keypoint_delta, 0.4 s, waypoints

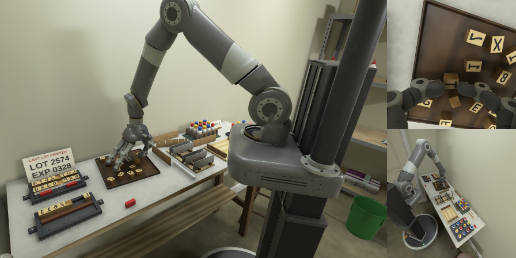R -239 532 858, -4 100 -4, -69 -6 -72, 18, tips 0 -23 157, 30 117 163, 0 19 160, -30 120 162. Base. Camera 571, 2 39 92, 100 -6 0

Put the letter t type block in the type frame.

R471469441501500491493500517t500500499i500499501m500499499r500500500 B500500500
